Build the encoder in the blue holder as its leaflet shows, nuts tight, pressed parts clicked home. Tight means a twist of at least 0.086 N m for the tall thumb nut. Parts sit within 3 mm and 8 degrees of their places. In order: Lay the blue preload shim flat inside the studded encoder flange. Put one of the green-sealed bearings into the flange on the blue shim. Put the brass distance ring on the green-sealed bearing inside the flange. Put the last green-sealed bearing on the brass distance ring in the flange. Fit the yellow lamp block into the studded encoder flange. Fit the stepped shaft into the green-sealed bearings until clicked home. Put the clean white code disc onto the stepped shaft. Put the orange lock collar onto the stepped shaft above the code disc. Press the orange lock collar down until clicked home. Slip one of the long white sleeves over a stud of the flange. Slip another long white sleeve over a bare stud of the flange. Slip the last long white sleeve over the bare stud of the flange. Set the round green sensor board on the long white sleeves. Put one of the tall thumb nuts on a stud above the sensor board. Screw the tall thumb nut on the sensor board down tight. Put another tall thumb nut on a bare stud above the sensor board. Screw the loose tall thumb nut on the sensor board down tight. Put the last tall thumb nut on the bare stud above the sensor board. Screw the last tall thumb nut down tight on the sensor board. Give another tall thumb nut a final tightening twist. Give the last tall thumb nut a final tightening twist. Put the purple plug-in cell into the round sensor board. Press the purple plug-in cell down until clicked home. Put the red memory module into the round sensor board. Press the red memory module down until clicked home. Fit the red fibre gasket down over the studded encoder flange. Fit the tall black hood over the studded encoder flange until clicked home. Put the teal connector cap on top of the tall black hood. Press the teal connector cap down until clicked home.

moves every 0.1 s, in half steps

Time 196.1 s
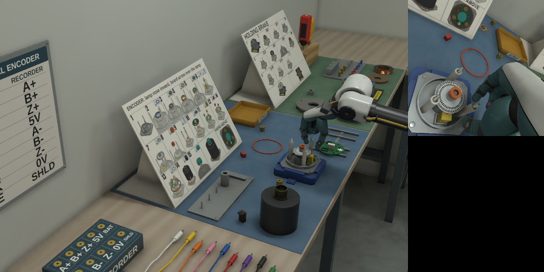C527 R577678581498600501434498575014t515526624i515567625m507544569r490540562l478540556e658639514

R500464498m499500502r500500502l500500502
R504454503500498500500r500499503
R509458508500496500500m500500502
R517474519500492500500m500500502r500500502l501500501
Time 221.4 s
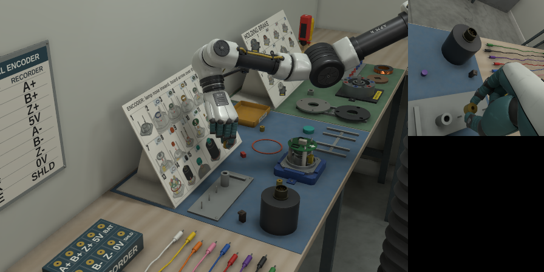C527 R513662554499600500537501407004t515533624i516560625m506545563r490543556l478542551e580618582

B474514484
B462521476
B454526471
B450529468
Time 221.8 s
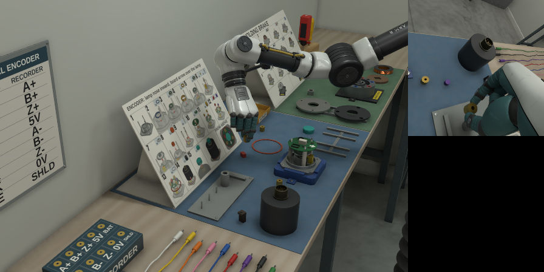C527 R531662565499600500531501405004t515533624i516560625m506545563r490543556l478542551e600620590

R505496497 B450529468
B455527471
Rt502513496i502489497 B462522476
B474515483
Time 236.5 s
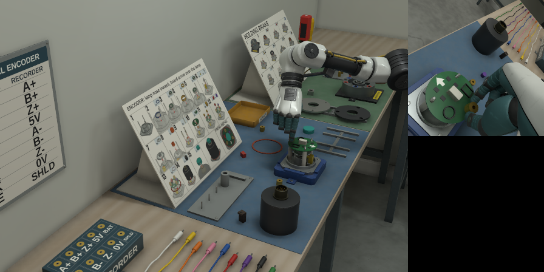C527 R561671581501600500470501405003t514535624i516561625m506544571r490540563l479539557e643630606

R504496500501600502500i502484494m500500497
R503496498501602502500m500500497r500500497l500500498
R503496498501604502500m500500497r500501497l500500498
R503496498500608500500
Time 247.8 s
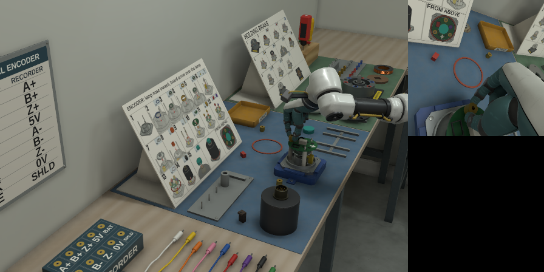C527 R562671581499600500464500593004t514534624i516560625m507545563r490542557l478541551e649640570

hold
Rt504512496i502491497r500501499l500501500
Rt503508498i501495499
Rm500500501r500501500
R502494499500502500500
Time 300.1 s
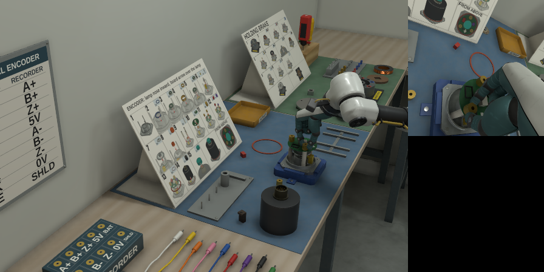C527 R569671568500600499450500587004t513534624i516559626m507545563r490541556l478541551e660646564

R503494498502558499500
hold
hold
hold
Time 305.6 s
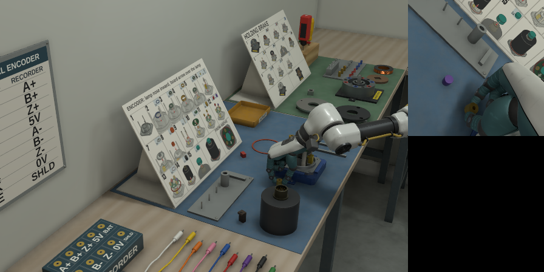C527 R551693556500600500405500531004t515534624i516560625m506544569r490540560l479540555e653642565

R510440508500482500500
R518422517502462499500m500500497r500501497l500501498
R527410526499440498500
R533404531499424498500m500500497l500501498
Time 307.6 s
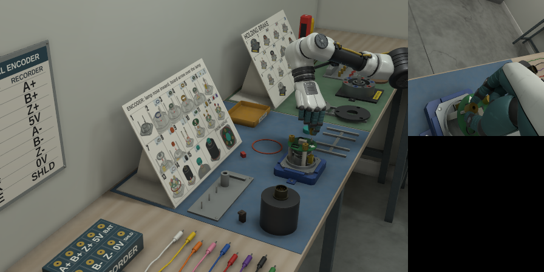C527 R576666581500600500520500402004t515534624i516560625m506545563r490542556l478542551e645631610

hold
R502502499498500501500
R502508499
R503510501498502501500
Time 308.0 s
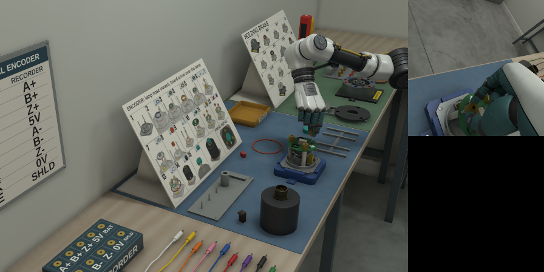C527 R576668581501600500520500402004t515534624i516560625m506545563r490542556l478542551e645631610

R502508499
R502506499
R503506498
R503506498
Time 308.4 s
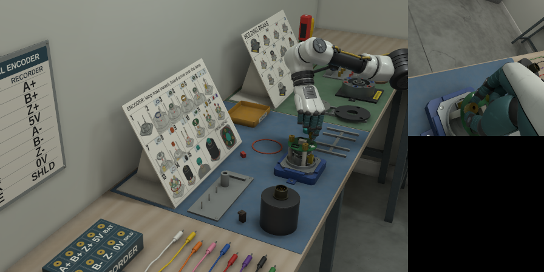C527 R576670581500600499520499402004t515534624i516560625m506545563r490542556l478542551e646631610

R503506498
R502502499
hold
hold
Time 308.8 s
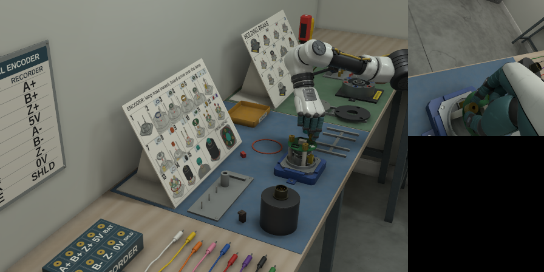C527 R576671581501600499520499402004t516534624i516560625m506545563r490542556l478542551e646632609

Rt500513496i502486495r500501500
R503498498503502501500t501514495i503485494
hold
R502496499501506502500
R502496499500520500500
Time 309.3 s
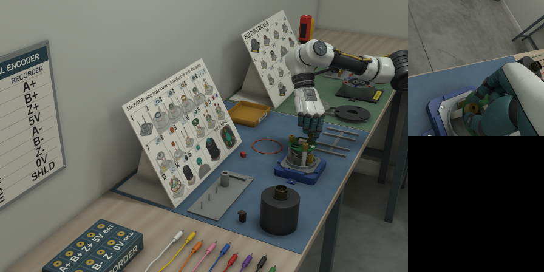C527 R576671581500600500518500402004t515534624i517560625m506545563r490543556l478542551e647632610

R503496501500536500500
R503496501500560500500
R503498501501580502500
R504498500501594502500
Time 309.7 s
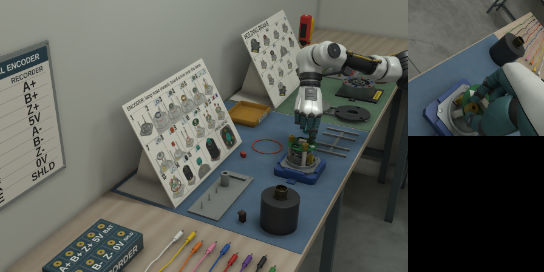C527 R576671581501600500486500401004t515534623i517560625m506545563r490543556l478542551e656635619

R504498500500600500500
R502498499498606501500
R502498499501606502500t504514496i501485495
R503496498501606502500
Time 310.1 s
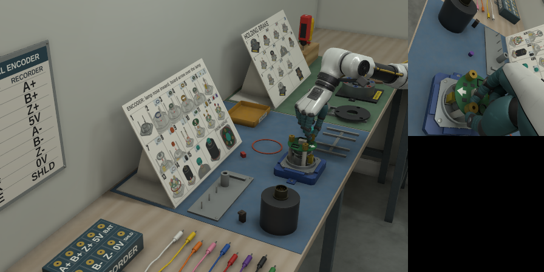C527 R576671581500600500424500435004t514534623i517560625m506545563r490543556l478542551e669642620

R503498498500606500500
R502498499500606500500
R501498497502610499500
R501498497502614499500
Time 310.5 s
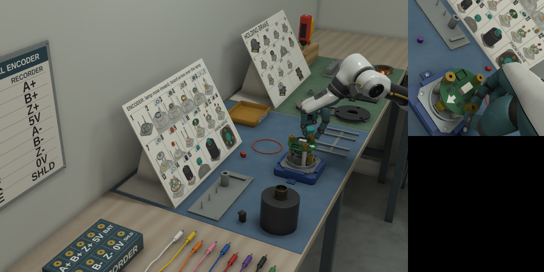C527 R576671581500600499401500515004t516534624i516560625m506545563r490543556l478542551e673652597

R501498497503616498500
R501498497503616498500
R502498496502606499500
R502496496502590499500
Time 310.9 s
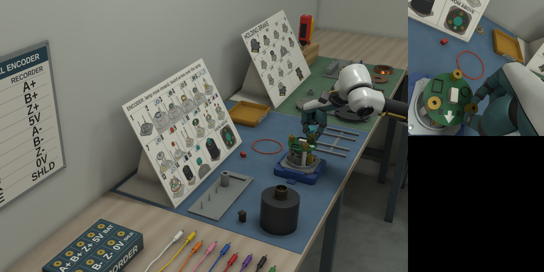C527 R576671581499600499442500582004t516534624i516560625m506545563r490543556l478542551e665651576

R502496499502554499500
hold
hold
hold
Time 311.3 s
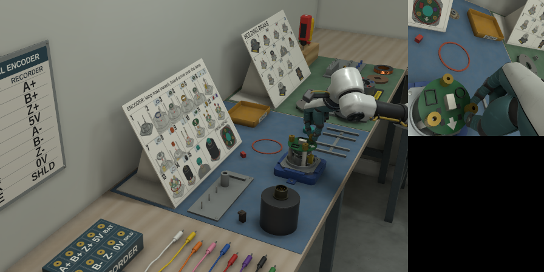C527 R576671581499600500463500593004t516534624i516560625m506545563r490543556l478542551e661648572

R502496499499498498500t501512496i502489496
R501494497500490500500t500504499i500496499
R501490497500462500500t500499500i500501500
R503490498500432500500t500497500i500503500
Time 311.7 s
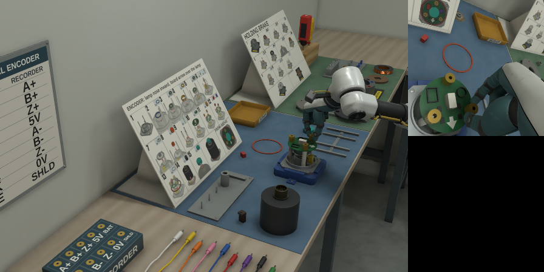C527 R576671581500600500458500591005t515533624i515561625m506545563r490543556l478542551e663649573

R503490501500410500500
R503494501500398500500
R503496501498392501500t500499500
R502498499498390501500t500499500m500501503r500498504l500499501
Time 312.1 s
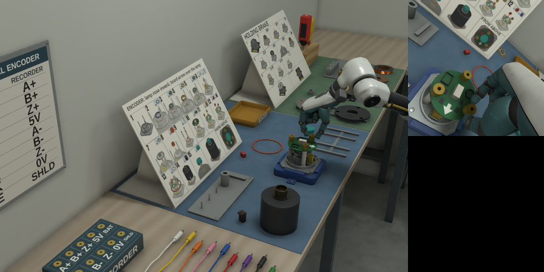C527 R576670581500600500407500538009t516530624i516563625m506545563r490543556l478542551e671653589

R502496499498390501500i500501500m500498507r500499504l501498505
R501496497500392500500i499501500m500498508r500497504l500499504
R502496496500394500500m500499504r500499505l501498504
R502496496497394499500t500499500m500500502r500499505l501498503
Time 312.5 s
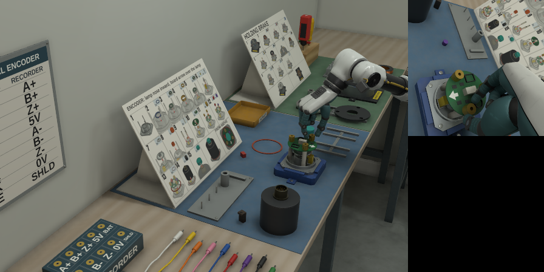C527 R576670581500600501407500462009t515530624i515564625m507544570r490540561l478540555e670646614

R502498499497396499500m500500502r500501503l501499503
R500496500497398499500r500500502
R500498500499396498500m500500502l500500501
R499498498499394498500m500500502r500500501l500500501
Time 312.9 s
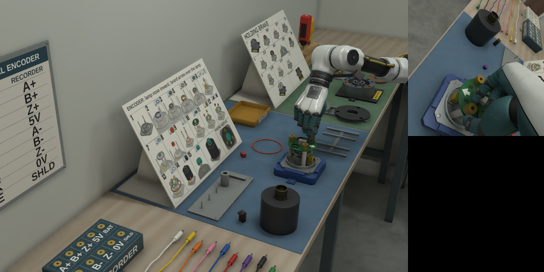C527 R576670581500600501449501414010t515529624i515564625m507543572r490540565l479539558e660636622

R500500496497402499500m500500502
R501502497497414499500
R503502498500440500500
R503498498500470500500
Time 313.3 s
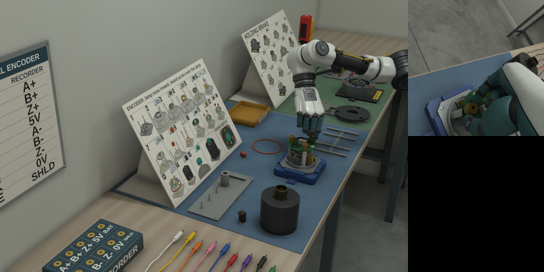C527 R576671581500600500516500401010t515529624i515564625m507543574r490540566l479539559e647632610

hold
hold
hold
Rt499504500i500496500
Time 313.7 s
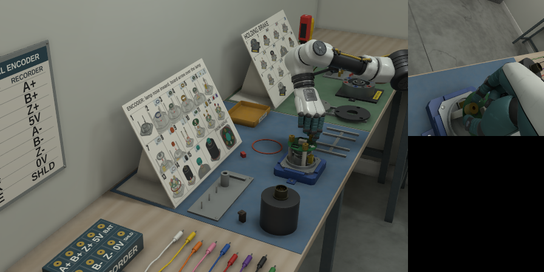C527 R576671581500600500520500402010t515529624i515564625m507543574r490540566l479539559e646632609

R502496499502502499500
R502496499502504499500t500504500
R503496501501508502500t500504500i500501500
R504496500501520502500t500502499i500497499
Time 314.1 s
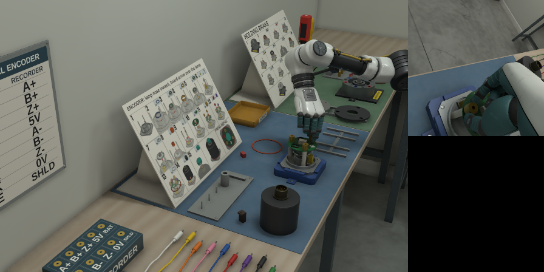C527 R576671581500600500517500402006t515532624i515562625m507543574r490540566l479539559e647632610

R504496500500536500500t501507498i502491498m500500498r500500498l500501499
R503496498500560500500t501507498i502489497m500500497r500500497l501500497
R503498501500580500500t502509497m500500497l501501497
R504498500501594502500t502510497i501489496m500500497r500500497
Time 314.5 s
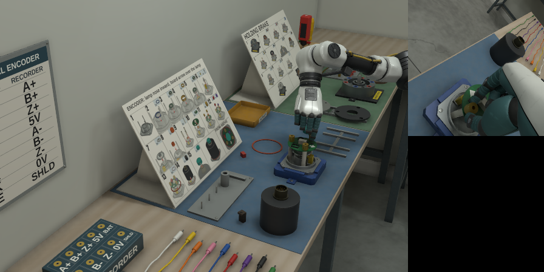C527 R576671581501600501478501402004t514533624i516560625m507543571r490540563l479539557e655635618

R504496500501602502500t503512496i502488496m500500497r500500497l501501498
R504496500499604503500t503513496i502485495m500500497l500500498
R502496499499606503500t503514495i502484494m500500497r500500497l500500498
R503496498501606502500m500500497l500500498
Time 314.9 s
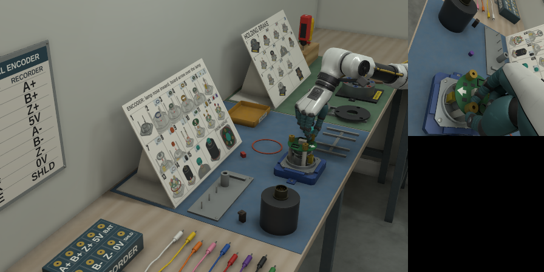C527 R576671581500600500418500442003t514534624i516560625m507544568r490540560l479540554e669642620

R503496498500606500500m500500497r500501497l500501498
R502496499500606500500m500500497l500501498
R502496499503610501500
R502496499504614500500m500501498r500501499l500501499
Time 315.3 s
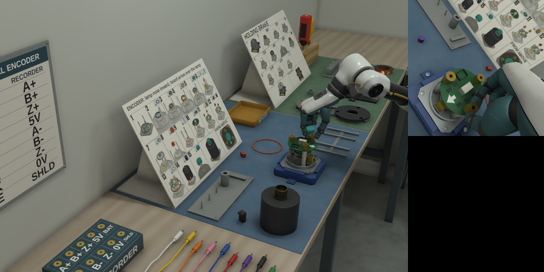C527 R576671581500600499401500514003t515534623i516560625m507544564r490541557l478541552e673652598

R503496498502618499500
R503496498502618499500
R502496496503608498500i503486495r499501499
R502494496504588500500
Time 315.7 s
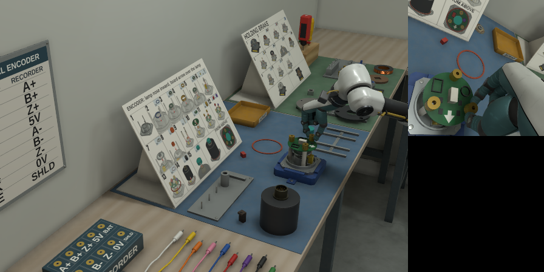C527 R576671581500600499443501582004t515534623i516560625m507545563r490542557l478542551e665650576

R502494499503554501500t503512496i502488496r500501499
Rt504514496i501486495
Rt505513496i501488496
Rt504511497i501491497
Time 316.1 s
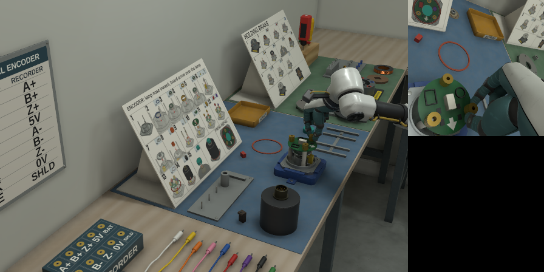C527 R576671581500600500464500593004t514533624i516559625m507545563r490543556l478542551e661648572

Rt503506499i501496499
R501494497500498500500t501503499i500498499
R501494497500496500500t500501500i500499500
R502492499500478500500t500498500i500501500
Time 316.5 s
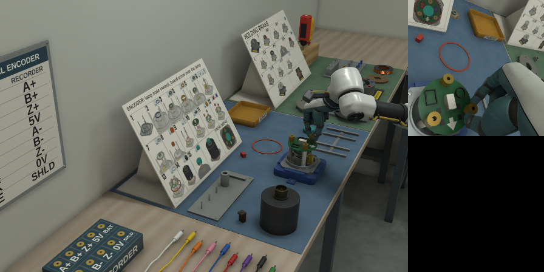C527 R576671581500600500462500593006t515532624i516561625m507545563r490543556l478542551e661648572

R504490500500448500500i500501500
R504490500500420500500
R504494500500402500500
R503496501500392500500
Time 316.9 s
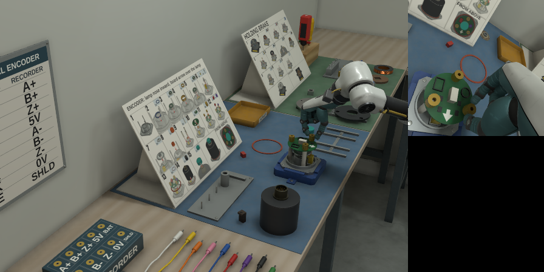C527 R576670581500600500422500563008t515530624i516562625m507545563r490543556l478542551e668652581

R502496499500390500500
R502496499498390501500
R501498497497392499500
R501498497499394498500
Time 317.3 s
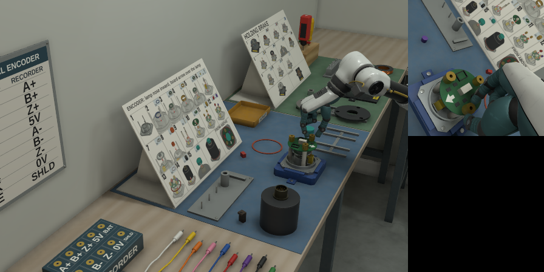C527 R576670581500600501401500489008t515530624i516562625m507545563r490543556l478542551e672650605

R501496497499396498500
R503496498497396499500
R502496499497396499500
R500498500497396499500
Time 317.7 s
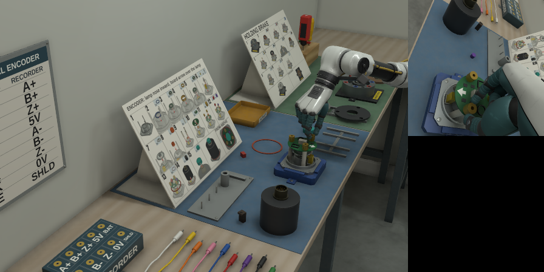C527 R576670581500600501434501425009t515530624i515563625m507545563r490543556l478542551e665639622

R500498500499396498500i500499499
R502498499499398498500
R501500497499406498500
R501502497498424501500
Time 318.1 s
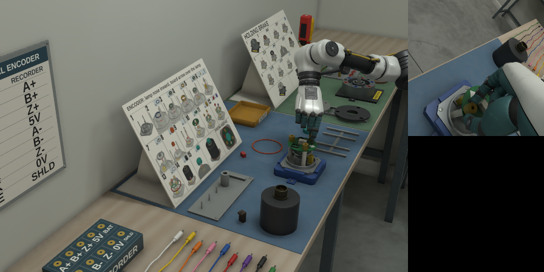C527 R576671581500600501500501400008t515530624i515563624m507545563r490543556l478542551e651633614

R503502498500454500500i500498500
Ri500499500
hold
hold
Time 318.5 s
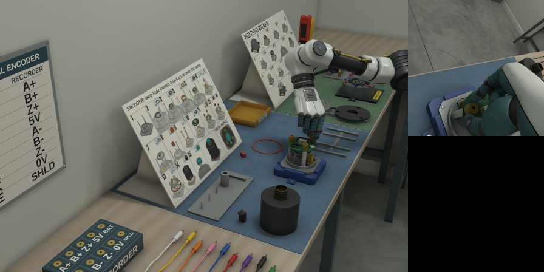C527 R576671581500600500520500402008t515530624i515562625m507545563r490543556l478542551e646632609

Ri500503501m500499503r500499502l500499502
R502496499500502500500t500504501m499499512r500497510l501497508
Rt500504500m499499511r500498510l501498508
R502496499500504500500t500505500
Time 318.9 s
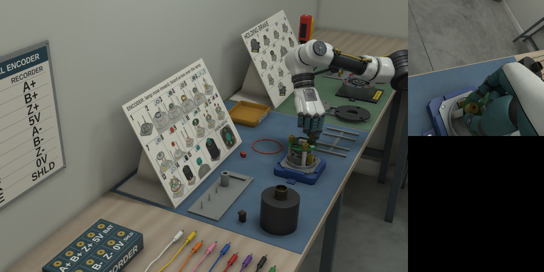C527 R576671581500600500519500402007t515533625i516565626m506543572r490540564l479539558e646632609

R502496499500508500500t500504499i500495499r500500502
R503496498498520501500t501509497i501489497m500500498r500500498l500500498
R503496498498536501500t501515495i502484495m500500497r500500497
R504496500501558502500t502513495i502487496m500500497r500500497l501500497
